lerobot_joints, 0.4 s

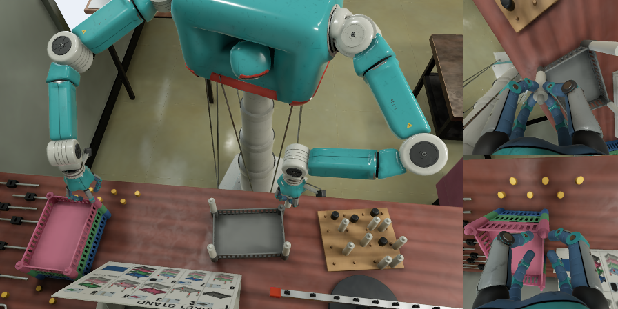R joints 61 50 -76 69 77 -66 -29, 555 -346 176, 11 -4 -99, 45 89 2, 35, tips 0 -24 123, 24 0 123, 0 24 123, -24 0 123. L joints 47 57 -79 124 -124 76 119, 303 236 155, 0 0 -100, 78 63 0, 14, tips 0 13 121, 13 0 121, 0 -14 121, -14 0 121. Torso joints 603. Base. Camera 788 326 1168, -46 -27 -85, -42 91 -6
{"right_j1.pos": 61.2, "right_j2.pos": 49.6, "right_j3.pos": -75.9, "right_j4.pos": 69.0, "right_j5.pos": 77.1, "right_j6.pos": -65.7, "right_j7.pos": -29.5, "right_grip.pos": 28, "right_thumb_x.pos": 0.0, "right_thumb_y.pos": -24.3, "right_thumb_z.pos": 123.3, "right_index_x.pos": 24.3, "right_index_y.pos": 0.0, "right_index_z.pos": 122.9, "right_middle_x.pos": 0.0, "right_middle_y.pos": 24.2, "right_middle_z.pos": 123.1, "right_ring_x.pos": -24.3, "right_ring_y.pos": 0.0, "right_ring_z.pos": 122.9, "left_j1.pos": 46.9, "left_j2.pos": 57.2, "left_j3.pos": -79.2, "left_j4.pos": 123.7, "left_j5.pos": -123.9, "left_j6.pos": 75.7, "left_j7.pos": 118.5, "left_grip.pos": 11, "left_thumb_x.pos": 0.0, "left_thumb_y.pos": 13.2, "left_thumb_z.pos": 121.3, "left_index_x.pos": 13.4, "left_index_y.pos": 0.0, "left_index_z.pos": 121.5, "left_middle_x.pos": 0.0, "left_middle_y.pos": -14.0, "left_middle_z.pos": 121.2, "left_ring_x.pos": -13.8, "left_ring_y.pos": 0.0, "left_ring_z.pos": 121.1, "t1.pos": 603.3, "forward.pos": 0.0, "left.pos": 0.0, "turn_left.pos": 0.0}

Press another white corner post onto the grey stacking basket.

{"right_j1.pos": 61.1, "right_j2.pos": 49.5, "right_j3.pos": -75.9, "right_j4.pos": 68.8, "right_j5.pos": 77.1, "right_j6.pos": -65.6, "right_j7.pos": -29.5, "right_grip.pos": 28, "right_thumb_x.pos": 0.0, "right_thumb_y.pos": -24.4, "right_thumb_z.pos": 123.3, "right_index_x.pos": 24.7, "right_index_y.pos": 0.0, "right_index_z.pos": 123.4, "right_middle_x.pos": 0.0, "right_middle_y.pos": 24.3, "right_middle_z.pos": 123.3, "right_ring_x.pos": -24.7, "right_ring_y.pos": 0.0, "right_ring_z.pos": 123.4, "left_j1.pos": 47.4, "left_j2.pos": 53.2, "left_j3.pos": -80.6, "left_j4.pos": 122.4, "left_j5.pos": -125.4, "left_j6.pos": 76.6, "left_j7.pos": 121.9, "left_grip.pos": 0, "left_thumb_x.pos": 0.0, "left_thumb_y.pos": -16.6, "left_thumb_z.pos": 96.0, "left_index_x.pos": -26.5, "left_index_y.pos": 0.0, "left_index_z.pos": 80.2, "left_middle_x.pos": 0.0, "left_middle_y.pos": 25.0, "left_middle_z.pos": 80.9, "left_ring_x.pos": 25.6, "left_ring_y.pos": 0.0, "left_ring_z.pos": 80.9, "t1.pos": 603.9, "forward.pos": 0.0, "left.pos": 0.0, "turn_left.pos": 0.0}
